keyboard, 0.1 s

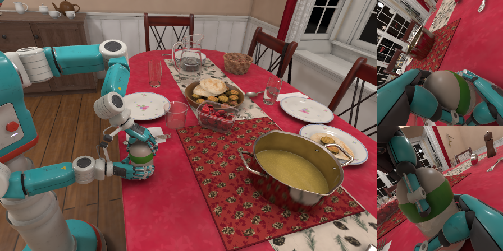R -108 494 489, 61 17 77, 79 0 -62, 63, tips 10 -13 78, 14 75 79, 3 76 80, -8 76 77, -19 74 64. L -107 450 482, 0 100 -1, -100 0 6, 63, tips 9 9 81, 14 -69 82, 2 -66 83, -9 -63 81, -19 -63 70. Camera 1298, 4 58 81, 100 -7 0

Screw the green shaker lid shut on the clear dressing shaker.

R> x1 L> x12
